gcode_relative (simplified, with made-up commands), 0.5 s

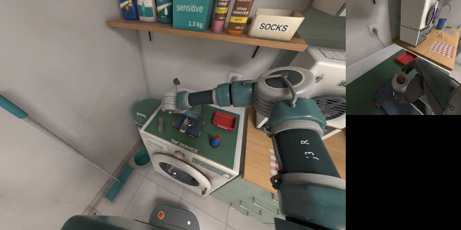R 594 5 137, 53 7 -84, 13 -99 0, 70, tips 15 5 125, 24 89 126, 6 90 125, -10 40 66, -22 39 60. Base. Head 12 48. Camera 132 14 601, 65 13 -75, 20 -98 0

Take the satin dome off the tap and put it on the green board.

G91 G1 X0.8 Y-0.1 Z-0.8 A0.0 B0.0 C0.0 S49.2
M100 (thumb) -0.1 10.9 0.0
M100 (index) -0.1 -10.8 0.0
M100 (middle) -0.1 -13.2 0.0
